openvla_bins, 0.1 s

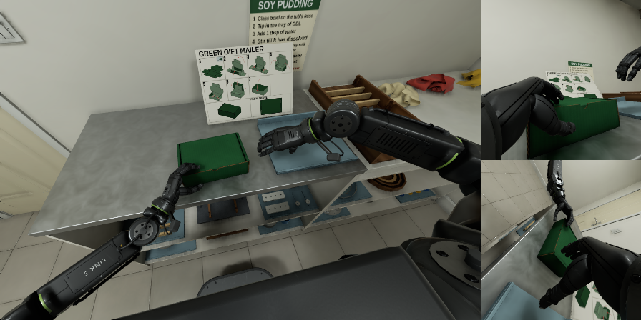R 112 -24 532, -10 29 95, -99 5 -12, 81, tips 12 -10 103, 18 89 104, 3 90 105, -11 90 102, -24 88 86. L -135 53 548, 68 -20 70, 19 98 10, 46, tips 12 -10 105, 18 -69 106, 3 -69 106, -10 -69 102, -23 -71 91. Base. Head -12 52. Camera 534, 0 -62 -79

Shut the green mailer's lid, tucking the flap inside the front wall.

128 128 128 128 128 128 255 128 128 128 128 128 128 128 128 128 128 128 128 128 128 128 126 125 122 128 128 128 169 128 131 128 128 124 128 128 125 128 128 124 129 128 125 128 128 128 128 128 128
